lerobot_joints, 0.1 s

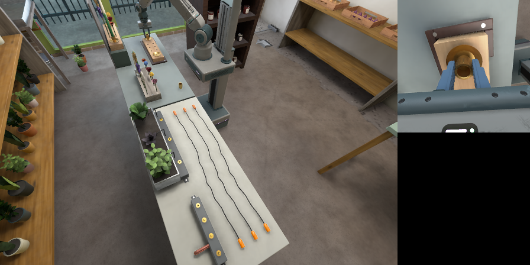R joints 54 45 -7 85 7 51 34, 368 -499 77, 0 0 -100, -99 13 0, 28. Torso joints 549. Base. Camera 712 1116 873, -28 -48 -83, -88 47 4
{"j1.pos": 53.6, "j2.pos": 44.6, "j3.pos": -7.4, "j4.pos": 85.3, "j5.pos": 6.9, "j6.pos": 50.5, "j7.pos": 34.1, "grip.pos": 26, "t1.pos": 549.3, "forward.pos": 0.0, "left.pos": 0.0, "turn_left.pos": 0.0}

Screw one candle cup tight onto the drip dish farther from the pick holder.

{"j1.pos": 48.0, "j2.pos": 45.5, "j3.pos": -15.7, "j4.pos": 85.1, "j5.pos": 13.9, "j6.pos": 51.6, "j7.pos": 60.9, "grip.pos": 21, "t1.pos": 549.3, "forward.pos": 0.0, "left.pos": 0.0, "turn_left.pos": 0.0}
